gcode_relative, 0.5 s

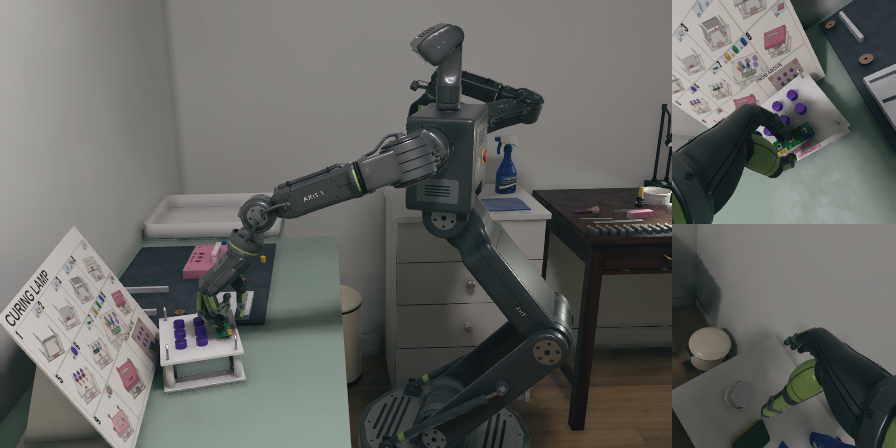R 219 -568 257, 2 -1 -100, 74 -67 2, 96, tips 15 -12 123, 21 106 124, 4 106 125, -13 107 122, -28 104 102. L 317 678 98, -13 -9 -99, -81 -57 16, 22, tips 15 -27 124, 23 -61 123, 7 -67 126, -10 -40 66, -22 -39 59. Base. Camera -277 1686 661, 32 -89 -31, -94 -33 -2

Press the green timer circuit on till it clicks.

T2 G91 G1 X-0.6 Y0.7 Z-7.6 A0.0 B0.0 C0.0 S27.8
T2 M100 (index) 0.3 -4.5 1.0
M100 (base) 0.3 0.1 0.0
